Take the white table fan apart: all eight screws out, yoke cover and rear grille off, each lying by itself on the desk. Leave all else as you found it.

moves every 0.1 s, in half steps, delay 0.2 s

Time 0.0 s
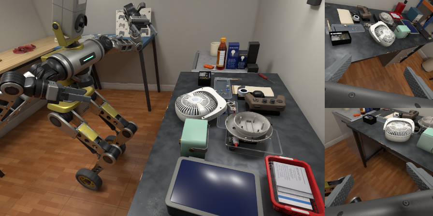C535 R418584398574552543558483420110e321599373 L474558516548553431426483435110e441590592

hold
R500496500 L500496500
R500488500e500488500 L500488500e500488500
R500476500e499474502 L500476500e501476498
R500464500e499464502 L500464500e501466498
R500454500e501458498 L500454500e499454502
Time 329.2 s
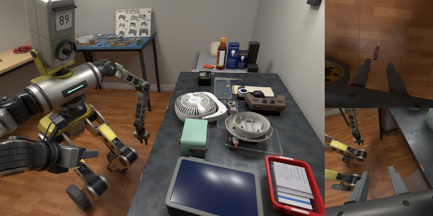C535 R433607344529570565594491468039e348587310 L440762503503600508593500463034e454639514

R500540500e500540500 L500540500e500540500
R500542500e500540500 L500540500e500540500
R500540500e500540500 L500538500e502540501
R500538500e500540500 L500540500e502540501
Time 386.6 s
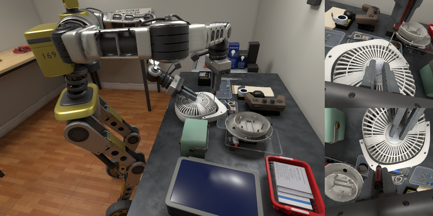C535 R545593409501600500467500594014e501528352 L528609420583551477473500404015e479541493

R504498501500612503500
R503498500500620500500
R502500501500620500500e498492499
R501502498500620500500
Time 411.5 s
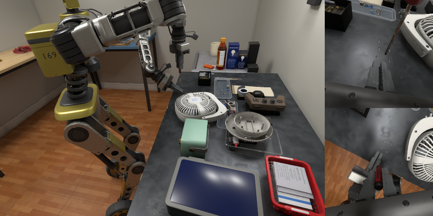C535 R514590468501600500547500412014e502516400 L516629468578559479474500404004e456555537

R504484412499572502500e499460422 L500506500514500548500e541436466
R503496400499582502500e497466412 L497504500512500544500e533450467
R504500392500588500500 L496502502507498533500e520470477
R504500392500588500500 L497502500504498521512
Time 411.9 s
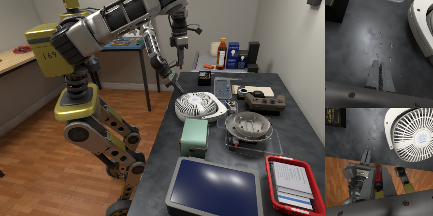C535 R514582453500600500506500400014e502506388 L516630468554583485473500404004e465541531

R503500394499588502500 L498500499503500510500
R505500394499588502500
R505500394499588502500e474500405
R504500395499588502500e471514403 L500496500498500499500e495504506
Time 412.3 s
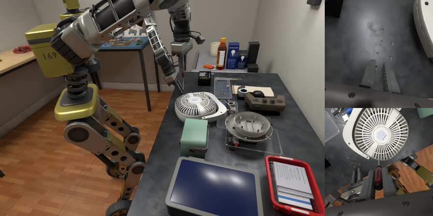C535 R515582430500600501444501417014e499501367 L516630468542590488473500404016e468536527

R503500400499582502500e470528404 L500474500497502490500e487498523
R504504412497572500500e468530416 L500450500495504481500
R502518438498552499500e480532447 L501436498488506466500
R501532466498530499500e493532470 L502432497484508455500
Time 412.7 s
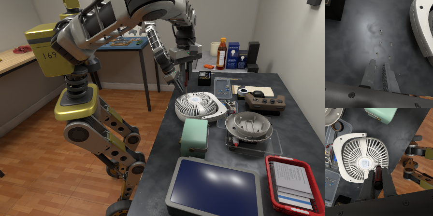C535 R516582408500600501406500465014e492503346 L516626468546588486472500404016e467536529

R500524487499512502500e501522488 L504430488482508451500
L508432473482508451500
R502500501500500500500 L512450444487506460500
L520472417492504471500
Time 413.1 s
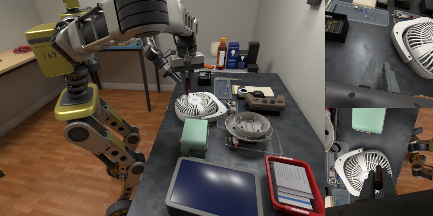C535 R516586401500600500401500485014e489509338 L516611466570567474466499406016e458539540

L525488401493504482500
L526494399494502488500
L526496399496502489500
L523498400497502490500
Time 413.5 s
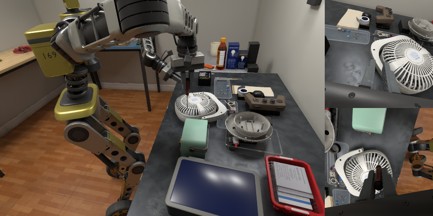C535 R516586402500600500401500485014e490509338 L521605448580550468463499407016e461549534

L522498401497502490500
L523500407497502490500
L516512432498502493500
L509526462498500496500
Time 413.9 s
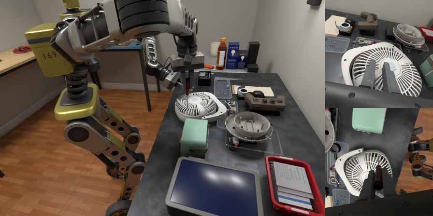C535 R516586402500600500401500485014e490509338 L526605427583543466462500408016e469556516

R500500500 L504530485500500497500
L501528496
L499518502
hold
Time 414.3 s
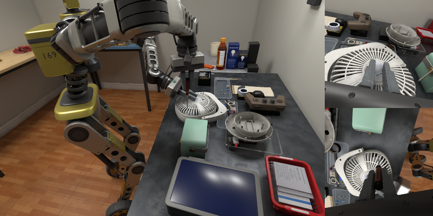C535 R516586402500600500401500485014e490509338 L528609419585540465462500408016e470562505

hold
hold
R500516500
R500532500
R502532501
